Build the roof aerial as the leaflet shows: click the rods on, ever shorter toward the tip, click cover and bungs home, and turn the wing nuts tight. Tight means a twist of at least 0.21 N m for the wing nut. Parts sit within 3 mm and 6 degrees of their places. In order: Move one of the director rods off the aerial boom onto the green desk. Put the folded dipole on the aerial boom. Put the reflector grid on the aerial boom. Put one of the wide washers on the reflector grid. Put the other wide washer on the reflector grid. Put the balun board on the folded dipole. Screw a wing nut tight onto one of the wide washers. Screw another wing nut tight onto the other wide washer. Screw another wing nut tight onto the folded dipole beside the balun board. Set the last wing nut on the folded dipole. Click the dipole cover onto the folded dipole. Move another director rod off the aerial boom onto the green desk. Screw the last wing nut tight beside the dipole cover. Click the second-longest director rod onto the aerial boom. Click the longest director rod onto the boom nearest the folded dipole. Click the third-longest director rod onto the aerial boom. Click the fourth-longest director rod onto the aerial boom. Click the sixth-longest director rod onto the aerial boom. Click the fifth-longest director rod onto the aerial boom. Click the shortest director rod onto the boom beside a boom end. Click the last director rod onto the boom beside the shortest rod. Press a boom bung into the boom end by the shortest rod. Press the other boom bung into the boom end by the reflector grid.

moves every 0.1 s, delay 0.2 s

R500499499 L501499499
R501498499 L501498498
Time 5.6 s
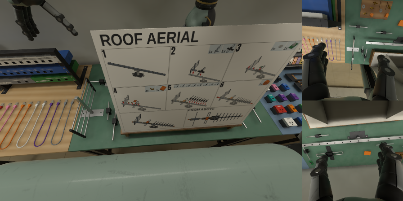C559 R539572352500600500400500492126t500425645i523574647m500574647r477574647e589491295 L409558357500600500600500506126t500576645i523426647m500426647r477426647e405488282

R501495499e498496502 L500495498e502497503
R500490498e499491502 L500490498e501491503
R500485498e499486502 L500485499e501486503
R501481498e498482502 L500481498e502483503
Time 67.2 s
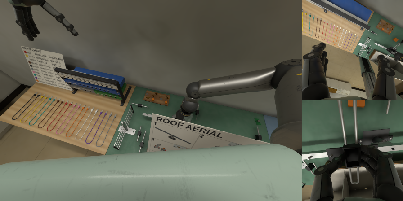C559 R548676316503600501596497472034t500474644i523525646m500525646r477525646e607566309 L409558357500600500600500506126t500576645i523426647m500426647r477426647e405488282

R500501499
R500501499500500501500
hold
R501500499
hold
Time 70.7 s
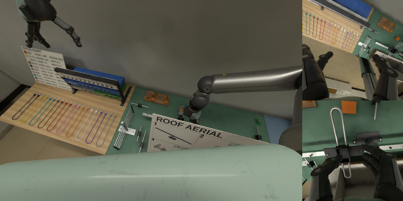C559 R558667317501600500596499472052t500465644i523534646m500534646r477534646e619559301 L414568353500600499600500505100t500561646i523398630m500443647r477398630e398490278

R548485505 L516533483500503500500t500493499m500511500
R547485505500500500500 L515532483500504500500t500492500m500512500
R547485505 L515533483500504501500t500491500m500512500
R542486505500500501500 L515533483501504501500t500491500m500512500
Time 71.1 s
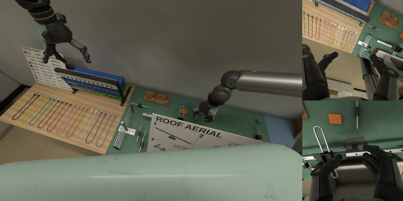C559 R578661319500600500596500472052t500465644i523534646m500534646r477534646e632554284 L420582346498600499600502501080t500554645i523398630m500456647r477398630e391495278

R536488504 L516532483501504500500t500491500m500512500
R527491502 L515532483500504500500t500491500m500512500e494518511
R518494502 L515532483500504500500t500491500m500506500e496519513
R509496501 L515533483500504500500t500490500m500505500e496522514
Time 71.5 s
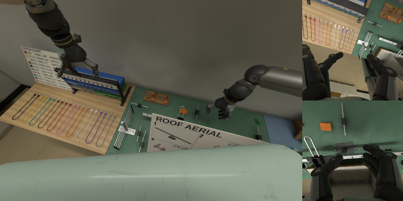C559 R597655322499600500596501472052t500465644i523534646m500534646r477534646e639552270 L427596339497600500600503495058t500545645i523398630m500470647r477398630e387500280

L514532483500504501500t500489500e496523515
L514533483500504501500t500488500
R499499499 L515532483501504501500t500494499m500503499
L515532482501504500500t500489497i500501501m500517494r500501501
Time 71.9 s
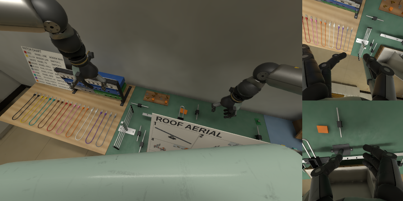C559 R602653322499600500596501472052t500465644i523534646m500534646r477534646e640552267 L434610332496600500599504489040t500535645i523398630m500477647r477398630e385509286

L515533482500503500500t500498500i500499499m500500499r500499499
L515532483500503501500t500496500m500496501e506525519
L515532483500504501500i500499499m500491503r500499499
R499499499 L515533483501504501500
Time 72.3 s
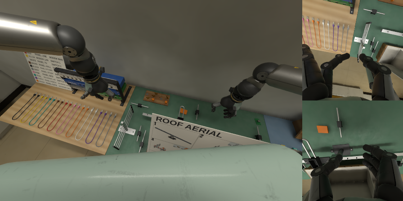C559 R602653322499600500596501472052t500465644i523534646m500534646r477534646e640552267 L441625325495600501598505483021t500525644i523398630m500487644r477398630e388516293

L515532483501504500500
L515533483501503500500
L514533483500503500500i500498498r500498498
L513532483500502500500e513529515
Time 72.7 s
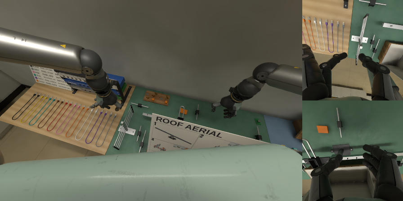C559 R602653322499600500596500472052t500465644i523534646m500534646r477534646e640552267 L448639318494600501597506477028t500524644i523399630m500478647r477399630e393526301

L512529486501501500500e510533512
L508526489501501500500e509529509
L504523493
L501518496
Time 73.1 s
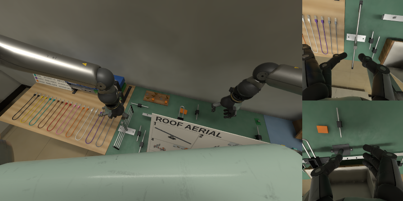C559 R602654322499600500596501472052t500465644i523534646m500534646r477534646e640552267 L454653312493600502596507475028t500524644i523399631m500478647r477399631e398538308

L500512497
L499506498
hold
hold
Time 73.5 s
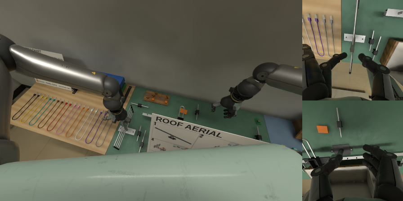C559 R602653322499600500596501472052t500465644i523534646m500534646r477534646e640552267 L456661310493600502596507474028t500524644i523399631m500478647r477399631e401545309

hold
L499500499
hold
R498499499
L499499499
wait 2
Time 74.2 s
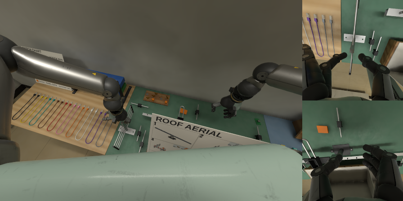C559 R602653322499600500596501472052t500465644i523534646m500534646r477534646e640552267 L455662310493600502596507474028t500524644i523399631m500478647r477399631e401546309

L498505499
L498511499i500498498m500502500r500498498
L497515499500501500500t500499500m500504499
L497516500t500492498i500501500m500515495r500501500e499515500
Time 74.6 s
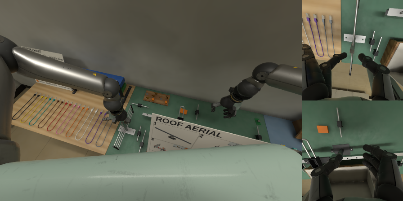C559 R602654322499600500596501472052t500465644i523534646m500534646r477534646e640552267 L455663310493600502596507474028t500524644i523399631m500478647r477399631e401546309

Re499497503 L497516500500501500500t500498501i500498498m500502500r500498498e498515500
L497513499t500497501m500503501e499513499
R499498499 L499507499t500498501m500495502
L499503499t500496500
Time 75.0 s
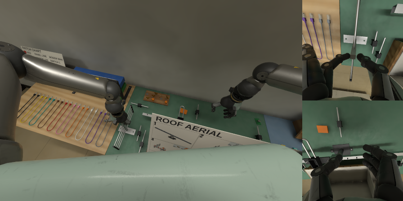C559 R602653322499600500596501472052t500465644i523534646m500534646r477534646e640552267 L454670311493600502596507473017t500520644i523401633m500486645r477401633e400552309

Lt500495500
Lt500495500
Lt500495500
Lt500492497i500498498m500514495r500498498
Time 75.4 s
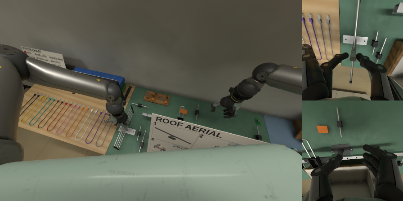C559 R602654322499600500596501472052t500465644i523534646m500534646r477534646e640551268 L454672311493600502596507473018t500517645i523400632m500482646r477400632e400554309

Lt500480490i500501501m500533484r500501501
Lt500471481i500504503m500545469r500504503
L499499498t500470480i500506505m500543468r500506505
Lt500468479i500507505m500544467r500507505
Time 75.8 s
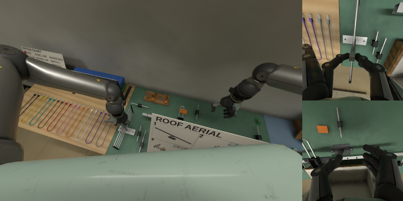C559 R602654322499600500596501472052t500465644i523534646m500534646r477534646e640551267 L454672311493600502596507473008t500513644i523401633m500487645r477401633e400554309

L499499498t500469480i500507505r500507505
Lt500470481
Li500506504r500506504
hold
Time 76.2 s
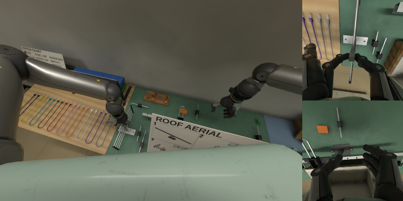C559 R602654322499600500596501472052t500465644i523534646m500534646r477534646e640551267 L454672310493600502596507473007t500512643i523409638m500487645r477409638e400554309

L499495499
L499489499
L499479499
L500468499
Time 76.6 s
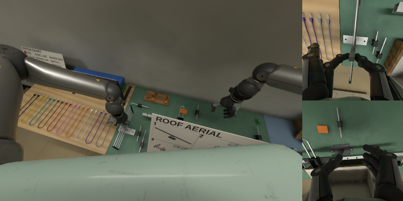C559 R602654322499600500596501472052t500465644i523534646m500534646r477534646e640551267 L454670310493600502596507473007t500512643i523414642m500487645r477414642e400554309

L507460501
L516456504
L527457507
L536463510e532475511
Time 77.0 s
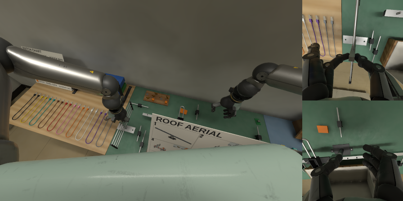C559 R602654322499600500596501472052t500465644i523534646m500534646r477534646e640551268 L456657311493600502596507473007t500512643i523414642m500487645r477414642e399546308

L542471512e539479512
L546477514
L548480514
L548483514e546488508
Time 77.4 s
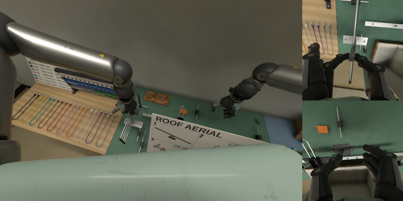C559 R602653322499600500596501472052t500465644i523534646m500534646r477534646e640551268 L472642316493600502596507473007t500512643i523414642m500487645r477414642e411535312

L547486514e549483504
L545487513e548486501
L539491511
L530497508
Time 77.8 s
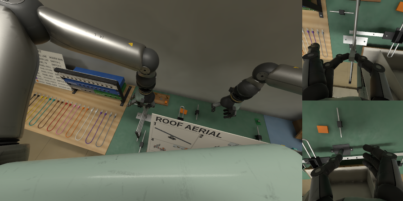C559 R602653322499600500596500472052t500465644i523534646m500534646r477534646e639551267 L493635322493600502596507473007t500512643i523414642m500487645r477414642e431529316

L518504505
L507510502
L500510500
L498504499
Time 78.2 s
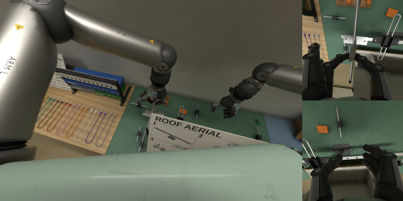C559 R601653322499600500596501472052t500465644i523534646m500534646r477534646e639551267 L505636326493600501596507472007t500512643i523414642m500487645r477414642e444529316

hold
L499499498
hold
L499500499
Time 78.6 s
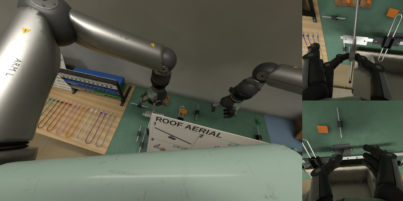C559 R602653322499600500596501472052t500465644i523534646m500534646r477534646e639551267 L505638326493600502596507473007t500512643i523414642m500487645r477414642e445531316

L498502499
L498504500
L498504499
L498503499
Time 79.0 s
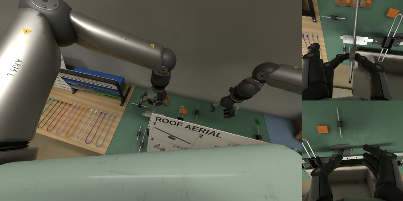C559 R602653322499600500596501472052t500465644i523534646m500534646r477534646e639551267 L505639326493600502596507473007t500512643i523414642m500487645r477414642e445531316

L499502498
L499502498
L499502499
L499502499
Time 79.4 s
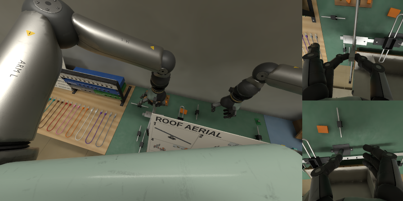C559 R602653322499600500596501472052t500465644i523534646m500534646r477534646e639551267 L505641326493600502596507473007t500512643i523414642m500487645r477414642e445532317

L499502499
L499503499
L499504498
L499504498
